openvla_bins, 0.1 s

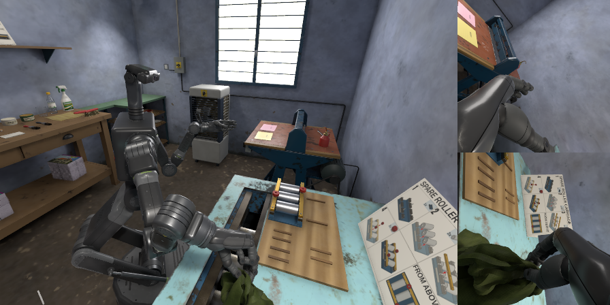R 41 284 498, 35 94 -1, 86 -32 40, 1, tips 15 34 125, 22 50 125, 6 50 127, -10 43 56, -22 42 51. L 8 -170 1307, 86 14 -49, -51 31 -80, 96, tips 15 12 123, 21 -106 124, 4 -106 125, -13 -107 122, -28 -104 102. Base. Camera 651, 3 -91 -42

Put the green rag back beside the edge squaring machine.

128 144 135 128 128 128 0 128 128 128 128 128 128 128 128 128 128 128 128 128 128 128 128 128 128 128 128 128 255 128 128 128 128 128 128 128 128 128 128 128 128 128 128 128 128 128 128
